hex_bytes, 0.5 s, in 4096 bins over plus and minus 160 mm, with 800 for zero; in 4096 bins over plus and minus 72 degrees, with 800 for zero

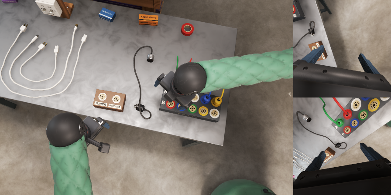R 86 760 222, -17 98 6, 71 16 -69, 110. L -170 741 63, 10 99 -2, -63 5 -78, 110. Camera 967, 1 96 27, 100 -1 0

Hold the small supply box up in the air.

67E6AAA1B86F80941241256E52492A81A83873A000
